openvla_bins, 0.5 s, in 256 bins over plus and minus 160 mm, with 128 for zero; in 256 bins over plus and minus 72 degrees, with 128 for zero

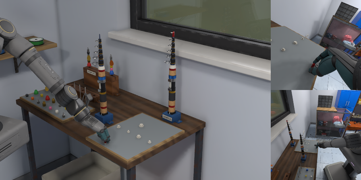R -114 184 1442, 29 75 59, 69 27 -67, 8, tips 13 25 105, 13 54 105, 5 37 62. Base. Camera 748, -2 -92 -38

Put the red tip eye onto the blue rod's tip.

128 128 128 128 128 128 0 128 133 128 129 122 127 128 128 128 128 128 128
